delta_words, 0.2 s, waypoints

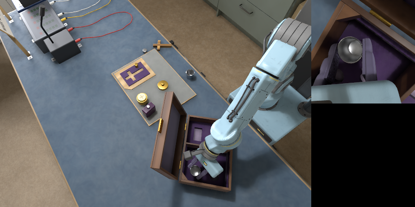R 74 831 153, -53 75 -39, -57 2 82, 36. Camera 890, -7 89 45, 100 7 0

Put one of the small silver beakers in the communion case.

R down 10 close 8
